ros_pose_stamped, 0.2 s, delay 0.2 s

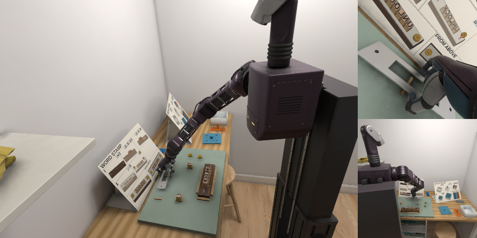R 492 -292 30, -13 3 -99, 97 -20 -14, 28, tips 13 12 91, 13 68 91, 5 37 56, -8 34 50, -18 33 45. Base. Camera 324 617 835, 6 -89 -45, -99 -1 -11
pose: {position: {x: 0.4918, y: -0.2924, z: 0.0304}, orientation: {x: -0.774, y: -0.629, z: 0.044, w: 0.052}}
gripper: {position: 0.0278}
thumb: {thumb_x: 0.0133, thumb_y: 0.0120, thumb_z: 0.0910}
index: {index_x: 0.0129, index_y: 0.0680, index_z: 0.0915}
middle: {middle_x: 0.0050, middle_y: 0.0368, middle_z: 0.0559}
ring: {ring_x: -0.0082, ring_y: 0.0335, ring_z: 0.0504}
little: {little_x: -0.0176, little_y: 0.0334, little_z: 0.0454}
base: {forward: 0.0000, left: 0.0000, turn_left: 0.000}

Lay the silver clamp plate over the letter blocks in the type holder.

pose: {position: {x: 0.4871, y: -0.2905, z: 0.0596}, orientation: {x: -0.774, y: -0.629, z: 0.044, w: 0.052}}
gripper: {position: 0.0128}
thumb: {thumb_x: 0.0132, thumb_y: 0.0171, thumb_z: 0.0898}
index: {index_x: 0.0135, index_y: 0.0609, index_z: 0.0898}
middle: {middle_x: 0.0050, middle_y: 0.0373, middle_z: 0.0538}
ring: {ring_x: -0.0082, ring_y: 0.0341, ring_z: 0.0483}
little: {little_x: -0.0173, little_y: 0.0340, little_z: 0.0443}
base: {forward: -0.0001, left: 0.0000, turn_left: 0.000}
